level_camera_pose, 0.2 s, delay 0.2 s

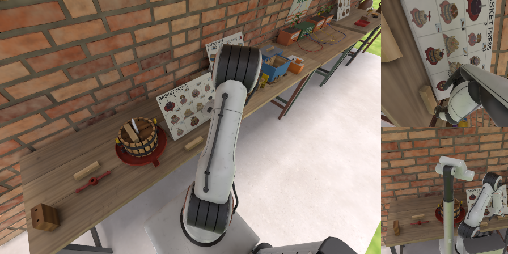R 167 778 729, 47 75 47, -70 0 71, 34, tips 21 28 177, 22 105 178, 9 62 106, -14 57 94, -30 55 84. Base. Camera 863, 0 77 63, 100 0 0
R542695432547575547430500571034t500500500i500500500m500500500r500500500l500500500 B500500500

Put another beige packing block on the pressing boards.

R542696432548574547430500571034i500500501
